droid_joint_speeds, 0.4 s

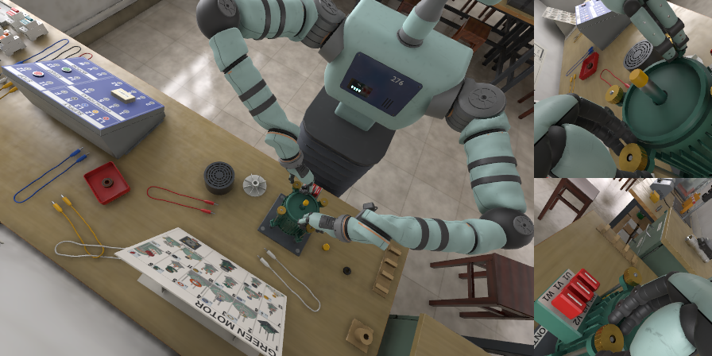R joints 102 53 -111 120 97 -22 3, 371 -40 975, 1 -1 -100, 10 100 -1, 25, tips 13 20 104, 20 57 105, 5 57 105. L joints 73 50 -73 99 110 -57 -7, 465 56 974, 0 1 -100, -17 98 1, 26, tips 14 -20 105, 20 -58 105, 5 -59 106. Torso joints 303. Base. Camera 748 -41 1659, -44 -12 -89, -52 84 15

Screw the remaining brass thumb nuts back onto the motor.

[-0.55, -0.15, 0.75, -0.53, 1.55, -1.33, -1.95, 0.72, 0.000, 0.000, 0.000, 0.000, 0.000, 0.000, 0.000, 0.000, 0.000, 0.12, 0.09, -0.23, 0.50, -1.41, -0.05, 2.46, 0.68, 0.000, 0.000, 0.000, 0.000, -0.003, 0.000, 0.000, 0.000, 0.000, -0.001, 0.000, 0.000, 0.000]
